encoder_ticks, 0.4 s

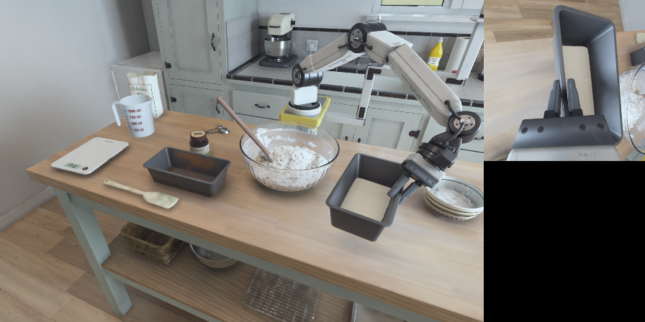R joints -45 52 64 -48 70 -115, 626 323 139, 51 -48 -71, -15 -87 47, 10. Camera 1194 214 542, -76 -35 -54, -40 91 -2
1540,2645,2775,1500,2843,743,10

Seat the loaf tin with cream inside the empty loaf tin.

1572,2570,2765,1518,2930,696,0
